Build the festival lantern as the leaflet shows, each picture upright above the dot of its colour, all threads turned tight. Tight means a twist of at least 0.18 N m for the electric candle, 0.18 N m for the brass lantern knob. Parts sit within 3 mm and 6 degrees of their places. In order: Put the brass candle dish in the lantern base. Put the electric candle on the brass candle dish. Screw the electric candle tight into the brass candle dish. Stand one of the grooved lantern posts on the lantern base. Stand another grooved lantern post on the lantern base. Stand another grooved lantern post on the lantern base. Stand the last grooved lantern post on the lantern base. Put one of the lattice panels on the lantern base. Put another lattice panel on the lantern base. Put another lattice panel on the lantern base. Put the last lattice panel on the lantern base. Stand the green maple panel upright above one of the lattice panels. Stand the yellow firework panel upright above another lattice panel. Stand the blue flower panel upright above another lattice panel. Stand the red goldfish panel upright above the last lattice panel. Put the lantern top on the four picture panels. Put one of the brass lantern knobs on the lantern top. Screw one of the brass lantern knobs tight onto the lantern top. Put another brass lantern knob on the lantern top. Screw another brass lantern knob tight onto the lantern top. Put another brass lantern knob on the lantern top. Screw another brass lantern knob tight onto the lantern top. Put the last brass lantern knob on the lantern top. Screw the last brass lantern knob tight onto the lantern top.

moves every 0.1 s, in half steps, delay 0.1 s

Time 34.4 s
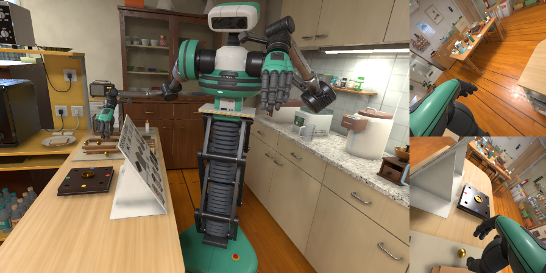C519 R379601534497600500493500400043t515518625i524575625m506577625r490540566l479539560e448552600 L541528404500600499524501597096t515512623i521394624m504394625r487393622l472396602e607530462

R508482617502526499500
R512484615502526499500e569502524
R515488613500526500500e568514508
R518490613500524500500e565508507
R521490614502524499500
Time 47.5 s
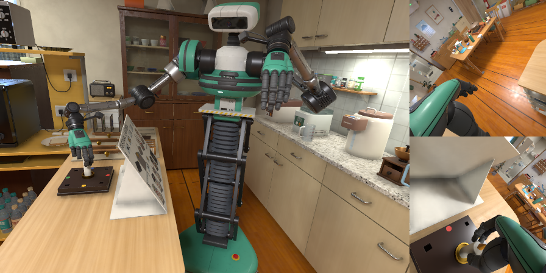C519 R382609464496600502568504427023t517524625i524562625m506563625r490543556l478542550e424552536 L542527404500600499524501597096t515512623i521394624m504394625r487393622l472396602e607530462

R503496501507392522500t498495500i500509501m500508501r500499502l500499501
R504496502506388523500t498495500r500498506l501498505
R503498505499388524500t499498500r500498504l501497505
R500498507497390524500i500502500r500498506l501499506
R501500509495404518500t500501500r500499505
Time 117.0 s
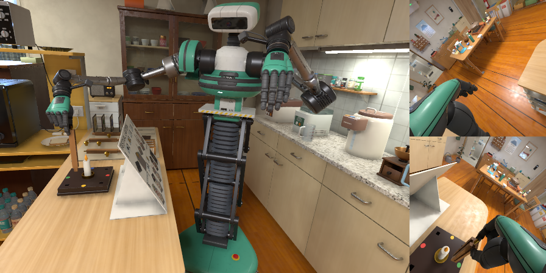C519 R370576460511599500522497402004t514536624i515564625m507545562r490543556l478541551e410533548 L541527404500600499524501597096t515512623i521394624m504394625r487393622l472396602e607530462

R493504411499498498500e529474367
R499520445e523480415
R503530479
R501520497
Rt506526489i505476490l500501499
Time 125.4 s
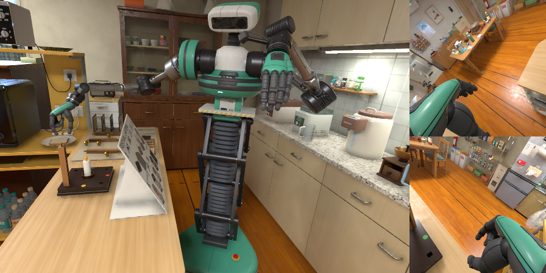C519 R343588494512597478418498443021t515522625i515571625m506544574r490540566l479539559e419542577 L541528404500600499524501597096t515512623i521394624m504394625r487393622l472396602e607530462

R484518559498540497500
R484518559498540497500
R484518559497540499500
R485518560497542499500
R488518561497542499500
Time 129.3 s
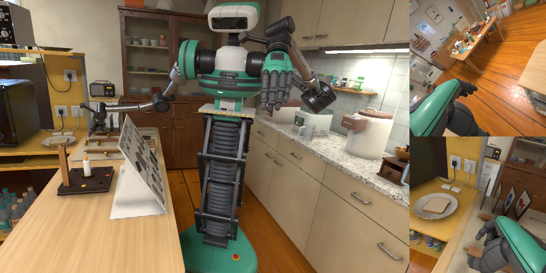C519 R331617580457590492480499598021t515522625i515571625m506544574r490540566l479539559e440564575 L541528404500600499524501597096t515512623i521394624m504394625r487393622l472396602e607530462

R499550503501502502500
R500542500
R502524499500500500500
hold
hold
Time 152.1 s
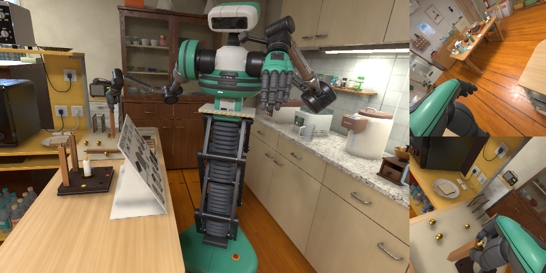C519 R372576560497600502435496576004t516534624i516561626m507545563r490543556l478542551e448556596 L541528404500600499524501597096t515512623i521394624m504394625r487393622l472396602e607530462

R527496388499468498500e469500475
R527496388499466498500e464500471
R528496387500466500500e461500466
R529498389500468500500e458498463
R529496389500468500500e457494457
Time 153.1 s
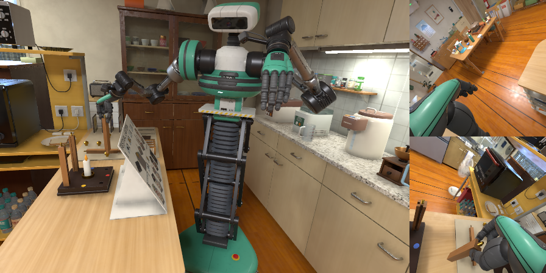C519 R387576504496600502404495529004t516534624i516561626m507545563r490543556l478542551e427553574 L541528404500600499524501597096t515512623i521394624m504394625r487393622l472396602e607530462

R530496386498466501500
R530498386498466501500
R531496388498466501500
R530496386497468499500
R530496386497468499500
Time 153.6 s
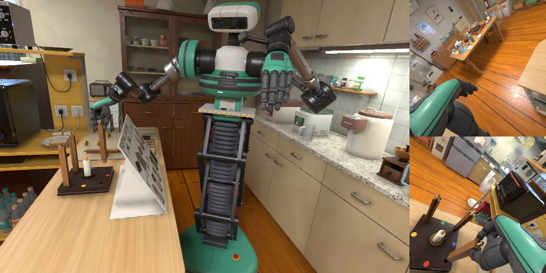C519 R395575475494600502400494501004t516534624i516561626m507545563r490543556l478542551e421551554 L541528404500600499524501597096t515512623i521394624m504394625r487393622l472396602e607530462

R529498389497468499500
R528502397498470501500
R519518432498480501500
R509532467497490499500
R502528492
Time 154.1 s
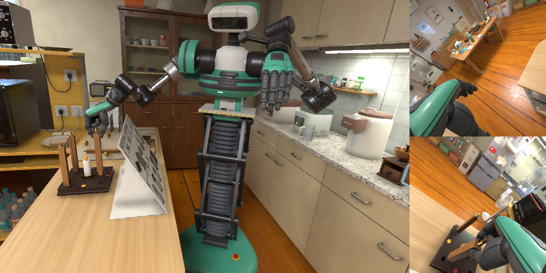C519 R401577452494600501402494479004t516534624i516561626m507545563r490543556l478542551e424553540 L541528403500600499524501597096t515512623i521394624m504394625r487393622l472396602e607530462

hold
hold
hold
hold
R501502502
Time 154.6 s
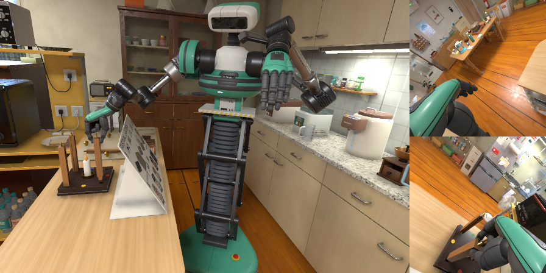C519 R401580452495600500403495478004t516534624i516561626m507545563r490543556l478542551e424553541 L541528404500600499524501597096t515512623i521394624m504394625r487393622l472396602e607530462

R501508504
R501510504
R499510503
R499510503
R499510503
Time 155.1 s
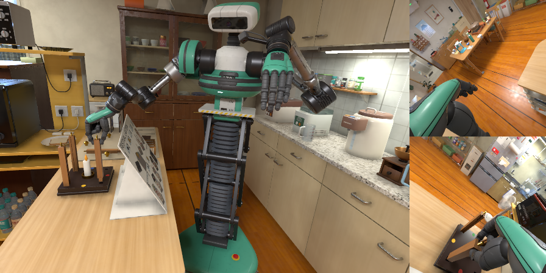C519 R401582453494600500403495478004t516534624i516561626m507545563r490543556l478542551e425554542 L541528404500600499524501597096t515512623i521394624m504394625r487393622l472396602e607530462

R501510502
R501510502e498498504
R500510500e497498502
R500510500
R500512500
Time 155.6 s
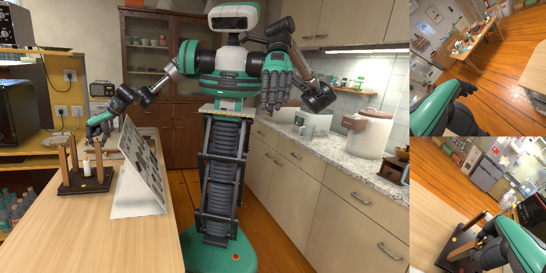C519 R401585453494600500403495478004t516534624i516561626m507545563r490543556l478542551e424554543 L541528404500600499524501597096t515512623i521394624m504394625r487393622l472396602e607530462

R500512500
R500510500
R501510502
R501510502
R500510500
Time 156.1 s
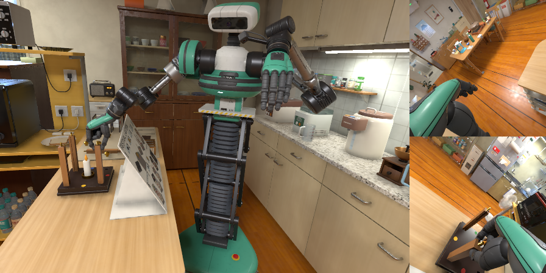C519 R401588453495600500403495478004t516534624i516561626m507545563r490543556l478542551e425555543 L541528403500600499524501597096t515512623i521394624m504394625r487393622l472396602e607530462

R500506500
R500498500
hold
hold
hold
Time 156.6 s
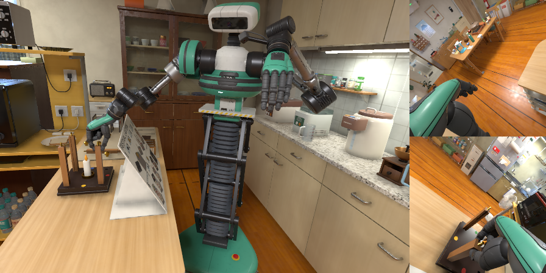C519 R401588453495600500403495478004t516534624i516561626m507545563r490543556l478542551e425555543 L542528404500600499524501597096t515512623i521394624m504394625r487393622l472396602e607530462

R501500502
hold
hold
Rt503521492i503478491
Rt501505499i501495499
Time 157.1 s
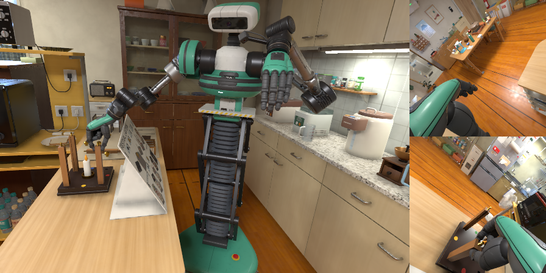C519 R401588453494600500403495478004t516534624i516561626m507545563r490543556l478542551e425555543 L542528404500600499524501597096t515512623i521394624m504394625r487393622l472396602e607530462

Rt500499500i501501500
Rt500499500i500501500
Rt500499500i500501500
Rt500498500i500502500
Rt500493499i500506499m500500502r500499502l500499501
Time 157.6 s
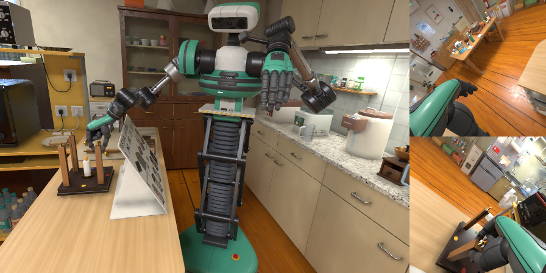C519 R401588453495600500403495478009t515531625i516564626m507545563r490543556l478542551e425555543 L541528404500600499524501597096t515512623i521394624m504394625r487393622l472396602e607530462

Rt500492499i500507499m500501504r500498506l500500503
Rt500495500i500504500m500499506r500499504l500499503
Rm500500506r500499503l501498506
Rm500499505r500499505
Rm500499505l500500503
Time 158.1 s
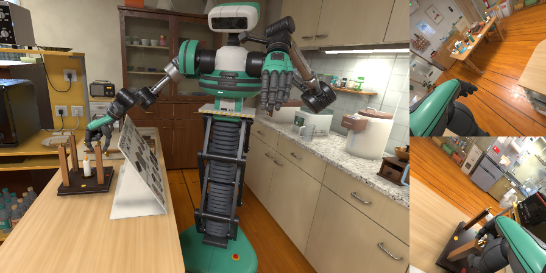C519 R401588453495600500403495478018t515524624i516570626m507545570r490541561l478540556e425555543 L541528404500600499524501597096t515512623i521394624m504394625r487393622l472396602e607530462

Ri499499500m500500502r500500504l500500502
Rm500500502
hold
R498496504t500498500i500502500
R489486517503494501500
R479480533504484499500
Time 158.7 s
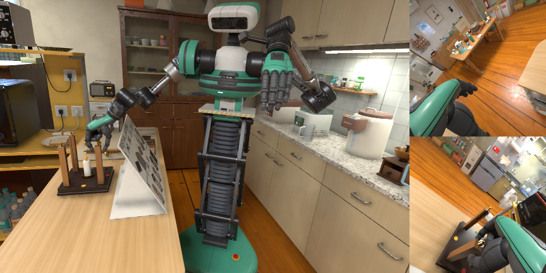C519 R401588453495600500403495478018t515524624i515570626m507544574r490540566l478539559e425555543 L541528404500600499524501597096t515512623i521394624m504394625r487393622l472396602e607530462

R465486552507474500500
R457496565508468502500
R452502573509464503500
R453502574509464503500
R455502573509464503500
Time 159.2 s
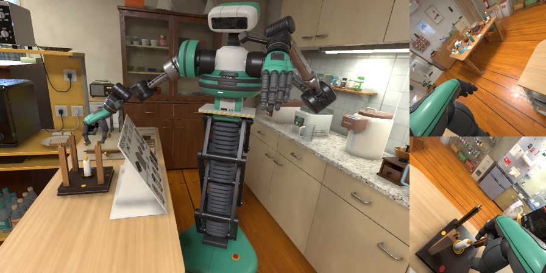C519 R393586466492600505410495456021t515522624i515571626m507544574r490540566l478539559e418546560 L541528404500600499524501597096t515512623i521394624m504394625r487393622l472396602e607530462

R457502572511464505500
R457506572511464505500
R455512573509464506500
R455516576509464506500
R455518576508464509500
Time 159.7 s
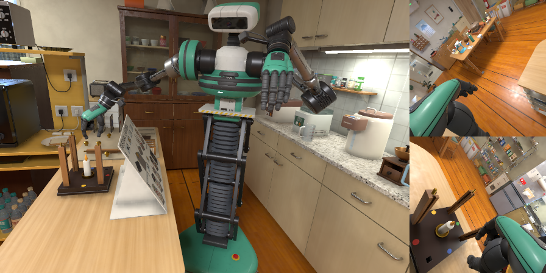C519 R382587484486599510430497429021t515522624i515571626m507544574r490540566l478539559e419538582 L542528403500600500524501597096t515512623i521394624m504394625r487393622l472396602e607530462

R455520576508464509500
R456526575508464509500e538502549
R458530574507464507500e542514542
R458534574506464508500e546524532
R458538574505462511500e541524525
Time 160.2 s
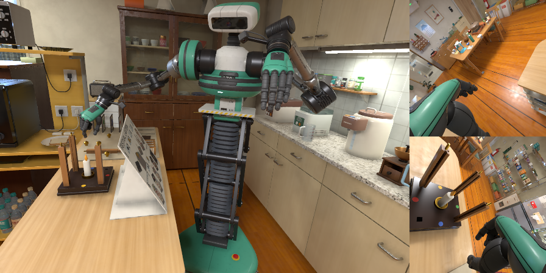C519 R369594505475596510459499409021t515522624i515571626m507544574r490540566l478539559e431540597 L541528404500600499524501597096t515512623i521394624m504394625r487393622l472396602e607530462

R458540574505462511500e536524517
R459544575504462509500e525514512
R460544573502462511500e514502510
R460546573503462512500e505500504
R460546573503464512500
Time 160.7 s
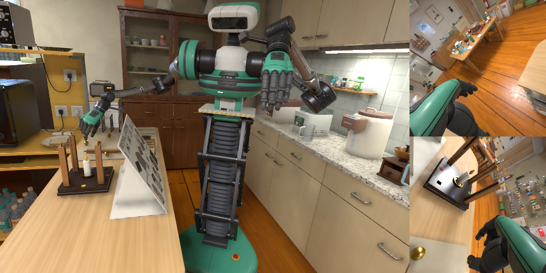C519 R357604523464593503491499400021t515522624i515571626m507544574r490540566l478539559e436542600 L541527404500600499524501597096t515512623i521394624m504394625r487393622l472396602e607530462

R461546572501464512500
R466546561499468510500
R480546538499480506500
R493540514501490502500
R499524503
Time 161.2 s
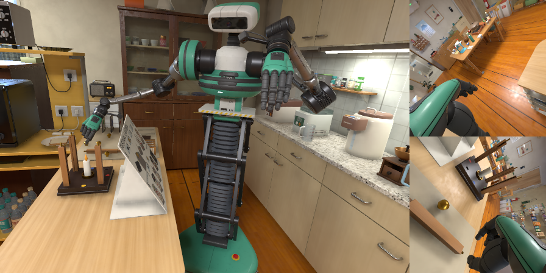C519 R348616537457590493515500401021t515522624i515571626m507544574r490540566l478539559e436548595 L541527404500600499524501597096t515512623i521394624m504394625r487393622l472396602e607530462

hold
hold
R502500499
R502506499
R502526496
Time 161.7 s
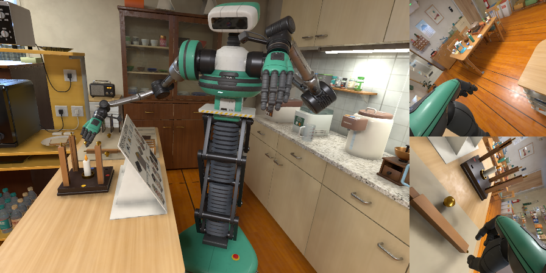C519 R348618537457590494516501401021t515522624i515571626m507544574r490540566l478539559e436549594 L541528404500600499524501597096t515512623i521394624m504394625r487393622l472396602e607530462

R504544495
R505550497
R502540499
R500522500
hold
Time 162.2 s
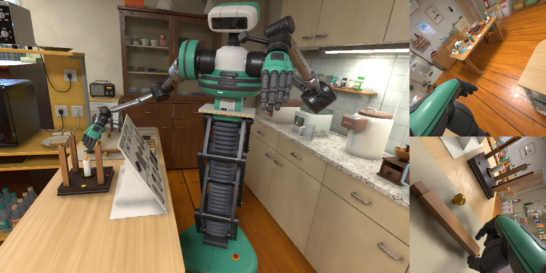C519 R349627537457590494516501401021t515522624i515571626m507544574r490540566l478539559e436552590 L541528403500600499524501597096t515512623i521394624m504394625r487393622l472396602e607530462

hold
R499500503
R499502506t500503500i500496500
Rt500505500i500494500
R499502503t500505500i500493500
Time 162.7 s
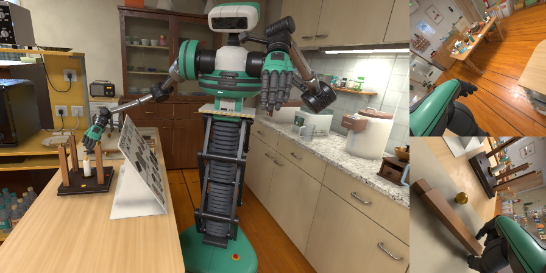C519 R349628537457590494516501401020t515522624i515572626m507544574r490540566l478539559e436553589 L541528404500600499524501597096t515512623i521394624m504394625r487393622l472396602e607530462

Rt500505500i501493499
Rt500504500i501492499
Rt500504500i501493500
Rt500504500
Rt500500499i500498500
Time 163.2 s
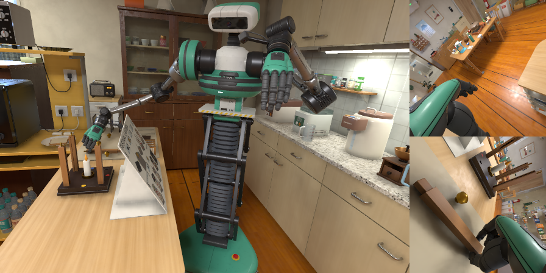C519 R349628537457590494516501401009t515529624i515563626m507544574r490540566l478539559e436553589 L542528404500600499524501597096t515512623i521394624m504394625r487393622l472396602e607530462

R498498501t500502499i500497498m500499499r500500499
R498476501m500499498r500500498l501500499
R498448501t501505500i501496499l501500498
R498424501m500500498r500501498e499466539
R498414501e498460540
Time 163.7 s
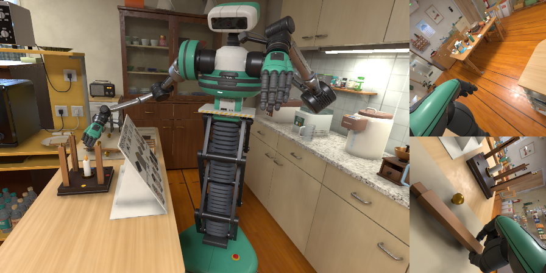C519 R348623538457590494516501401008t515529624i515561625m507543572r490540564l479539558e436551592 L541528403500600499524501597096t515512623i521394624m504394625r487393622l472396602e607530462

R498410501t500504499l500500499e497460536
R498410501
R497412499
R499412498e506492513
R499412498e510510501
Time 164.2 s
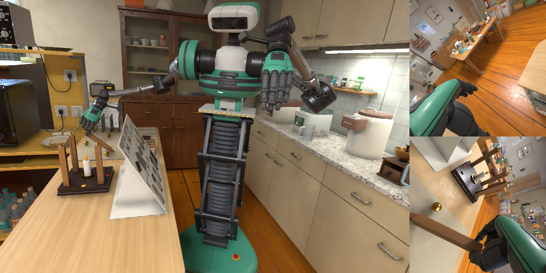C519 R349601538457590494516501401007t515530625i516561626m507544571r490541563l479539557e436541601 L541527404500600499524501597096t515512623i521394624m504394625r487393622l472396602e607530462

R498416501e506508498
R498430501
R500450500e497498499
R500472500
hold
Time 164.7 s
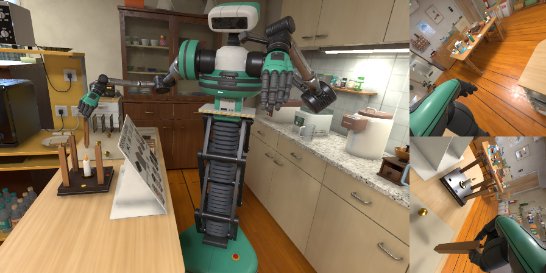C519 R349582538457590494516501401007t515530625i516561626m507544571r490541563l479539557e437542601 L541528404500600499524501597096t515512623i521394624m504394625r487393622l472396602e607530462

hold
hold
Rt501508498i501492498m500500499r500500499
Rt501512496i501487496m500500497r500500498l500501498
Rt501516495i502484495r500500497
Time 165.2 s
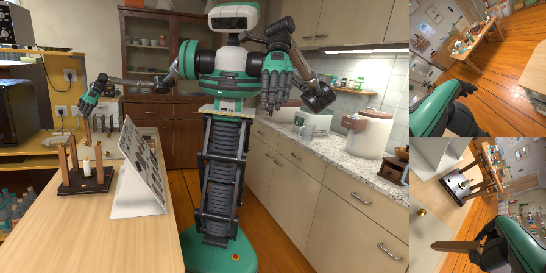C519 R349581538457590494516501401007t515531624i516561626m507544571r490541562l479540556e437542601 L541528404500600499524501597096t515512623i521394624m504394625r487393622l472396602e607530462

Rm500500497l501501498
Rm500500497r500501497l501501498
Rm500500497l500501498
Rm500500497r500501497l500500498
Rm500500497l500500498
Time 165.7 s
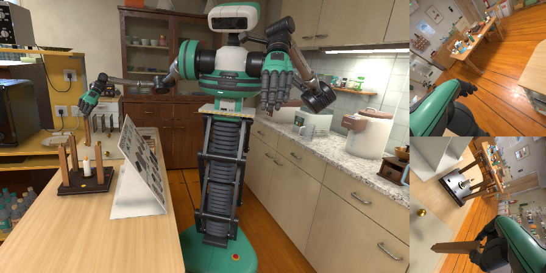C519 R349581538457590494516501401006t515531624i516560626m507544566r490542558l478541553e437542601 L541528404500600499524501597096t515512623i521394624m504394625r487393622l472396602e607530462

hold
Rm500501498r500501499l500501499
hold
hold
R512486485
R527476468
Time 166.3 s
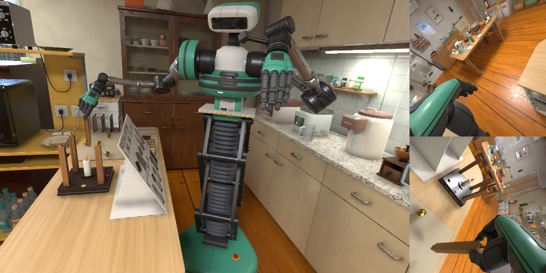C519 R349581537457590494516501401006t515531624i516560626m507545562r490543556l478542551e437542601 L541528404500600499524501597096t515512623i521394624m504394625r487393622l472396602e607530462

R545476446498498501500
R560486428497498499500
R569492416497498499500
R570494414497496499500
R570494414497496499500
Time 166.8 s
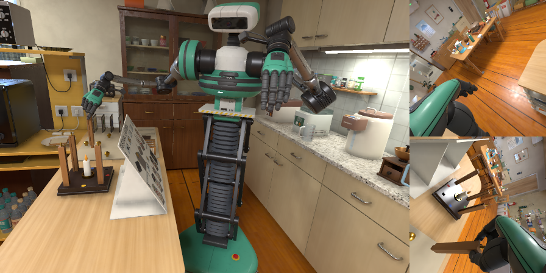C519 R363577521457590492517500401006t515531624i515560626m507545562r490543556l478542551e439543602 L542528404500600499524501597096t515512623i521394624m504394625r487393622l472396602e607530462

R569494416497496499500
R570494414497496499500e485498488
R570494414497496499500t502517495i503484494e480496484
R570494414497496499500t502515496i502485495e475498481
R569494416
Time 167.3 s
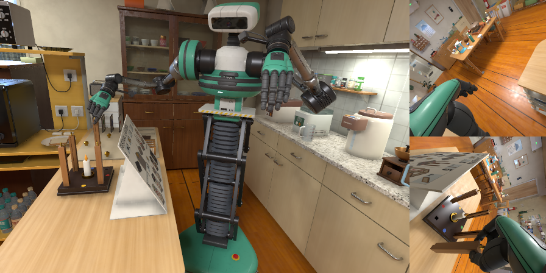C519 R381575499458590489520498402006t515531624i516560626m507545562r490543556l478542551e436543600 L541527404500600499524501597096t515512623i521394624m504394625r487393622l472396602e607530462

R568496418497496499500
R563498424t502517495i503483494
R542516451t503520493i504480492
R520530477t503523492i504477490
R505526497t503526490i504474488
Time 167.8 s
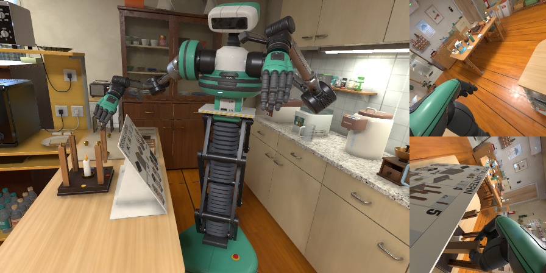C519 R395577482458590487522497403006t516531624i517560626m507545562r490543556l478542551e429544592 L541528403500600499524501597096t515512623i521394624m504394625r487393622l472396602e607530462

Rt502518494i499481492r499501499
Rt505514496i496485494
Ri500486495r500500499
R500500500499500498500t504516495
R500502500496504498500
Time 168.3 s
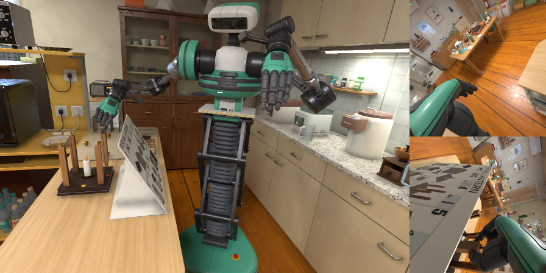C519 R396579482458590487522496403006t517531625i516559625m507545562r490543556l478542551e430544592 L541528404500600499524501597096t515512623i521394624m504394625r487393622l472396602e607530462

R500502500494510499500
R500504500493512500500
R500504500493514500500
R500506500493514500500t500515495
R500504500493514500500
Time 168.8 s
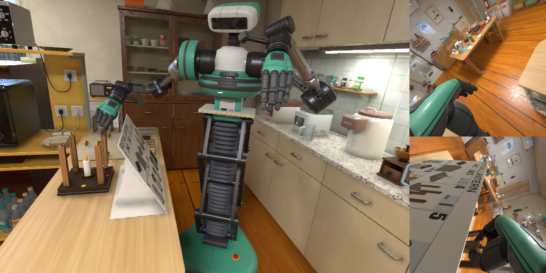C519 R395580482458590486513490401006t517531624i516560626m507545562r490543556l478542551e433547593 L541528404500600499524501597096t515512623i521394624m504394625r487393622l472396602e607530462

R500504500493512500500
R500504500493512500500
hold
hold
hold
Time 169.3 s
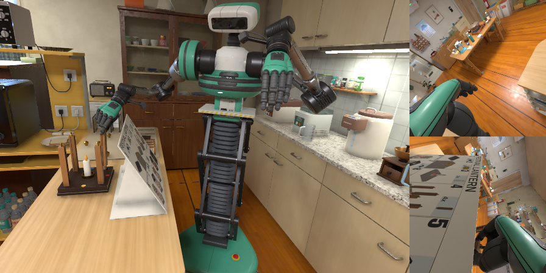C519 R395581482457589485504485401006t516531624i516560626m507545562r490543556l478542551e437552593 L541528404500600499524501597096t515512623i521394624m504394625r487393622l472396602e607530462

R500500500504496499500
R500500500507490500500
R500498500508486502500
R500498500508486502500
R500500500510486501500
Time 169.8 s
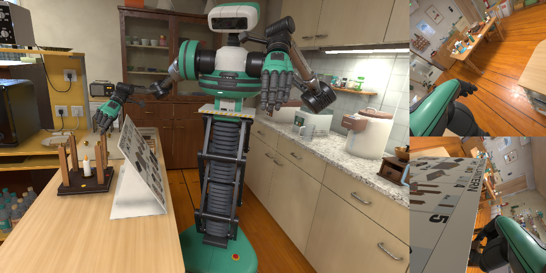C519 R395581482457589486511490401006t516531624i516560626m507545562r490543556l478542551e435549593 L541528404500600499524501597096t515512623i521394624m504394625r487393622l472396602e607530462

R500500500510486501500
R500500500510486501500
R502498499507486500500
Re486482497
hold
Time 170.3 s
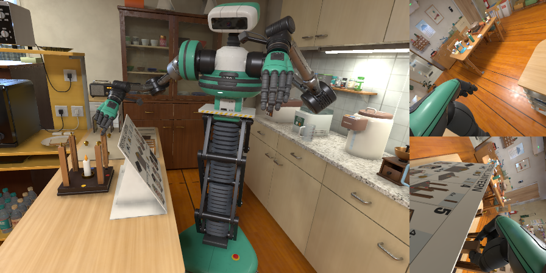C519 R396582482458590488524498403006t516531624i516560626m507545562r490543556l478542551e429544591 L541528404500600499524501597096t515512623i521394624m504394625r487393622l472396602e607530462

R498500501501500502500
hold
hold
hold
R502504499498498501500
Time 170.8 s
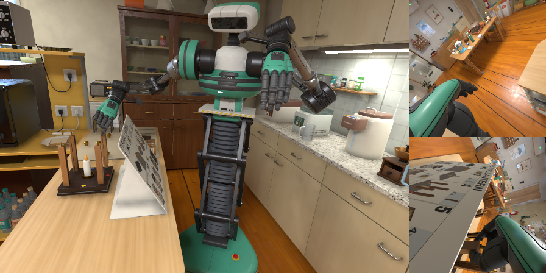C519 R395582482458590488524499403006t516531624i516560626m507545562r490543556l478542551e428543591 L541528404500600499524501597096t515512623i521394624m504394625r487393622l472396602e607530462

R503508501
R501512502
R500510500
R500510500
R502510499
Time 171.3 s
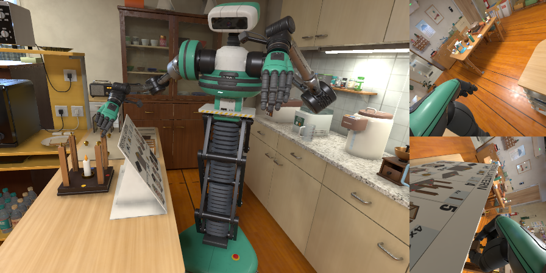C519 R395584482457590487524498403006t516531624i516560626m507545562r490543556l478542551e429543592 L541528404500600499524501597096t515512623i521394624m504394625r487393622l472396602e607530462

R503512501
R500512500
R498512501
R500510500
R501510502
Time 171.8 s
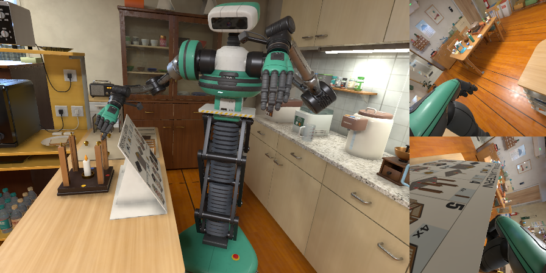C519 R395587482458590487524498403006t516531624i516560626m507545562r490543556l478542551e429544592 L541528404500600499524501597096t515512623i521394624m504394625r487393622l472396602e607530462

R500510500
hold
R501498502t502517495i503484494
Rt502518494i503482493
hold
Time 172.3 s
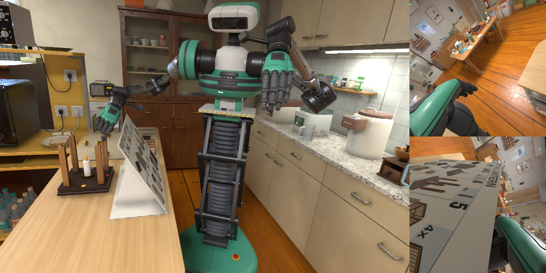C519 R396588482457590487524498403006t516531624i517560626m507545562r490543556l478542551e430544592 L542528404500600499524501597096t515512623i521394624m504394625r487393622l472396602e607530462

hold
R500500500
hold
Rt501513497i502488496
Rt500504499i500496499
Rt500499500i500501500
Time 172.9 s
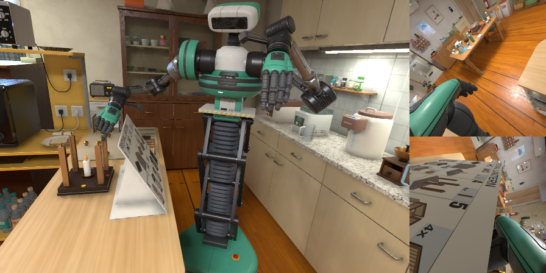C519 R396588482458590487524498403007t516530624i516560625m507545562r490543556l478542551e430544592 L542528404500600499524501597096t515512623i521394624m504394625r487393622l472396602e607530462

Rt500499500i500501500
Rt500498500i500502500
Ri500502500
Rt500494500i499508500m500500502r500499502l500499501
Rt500495500m500499505r500498504l501498503
Rt500497500m499499508l501498506
Rm499499508r500499506l500499504
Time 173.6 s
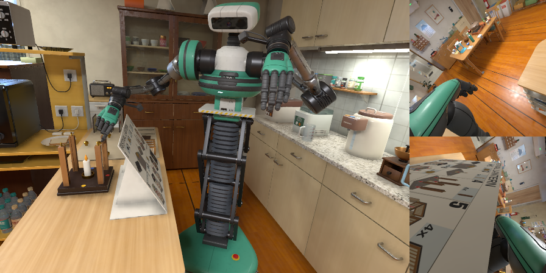C519 R396588482458590487524498403018t515524625i515569626m507544566r490541558l478540553e430544592 L541528404500600499524501597096t515512623i521394624m504394625r487393622l472396602e607530462

R500492500t500501500
R500468500r500500504l500500502
R500444500m500500502
R500438500r500500502
R500448500l500500502
